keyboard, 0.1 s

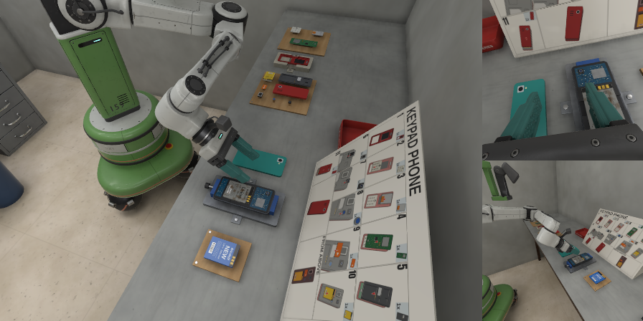R 5 546 418, 73 63 -26, -34 0 -94, 66. Base. Camera 618, -2 78 62, 100 2 0

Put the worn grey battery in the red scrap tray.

> a6 f2 s13 j1
